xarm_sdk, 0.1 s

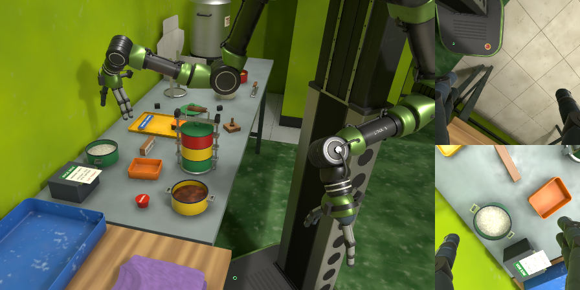R 523 -450 1022, 0 0 -100, -41 91 0, 126, tips 0 -75 146, 12 74 147, -12 74 147. L 152 288 912, 0 0 -100, 1 100 0, 126, tips 0 75 145, 12 -74 147, -12 -74 147. Base. Camera 703 711 1566, -39 -76 -52, -90 44 3
right.set_servo_cartesian([523.4, -449.7, 1021.6, 179.9, 0.0, -156.1])
right.set_gripper_position(850)
right.move_thumb(0.0, -74.9, 145.6)
right.move_index(11.5, 73.6, 146.7)
right.move_middle(-11.5, 73.6, 146.7)
left.set_servo_cartesian([151.7, 288.2, 912.4, 179.8, 0.1, 179.7])
left.set_gripper_position(850)
left.move_thumb(0.0, 75.2, 145.4)
left.move_index(11.5, -74.1, 146.5)
left.move_middle(-11.5, -74.1, 146.5)
base.move(0.0, 0.0, 0.0)

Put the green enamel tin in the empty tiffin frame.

right.set_servo_cartesian([550.7, -461.6, 963.4, 180.0, 0.1, -156.1])
left.set_servo_cartesian([152.0, 288.1, 912.3, 179.8, 0.1, 179.7])
base.move(-0.1, 0.0, 0.0)
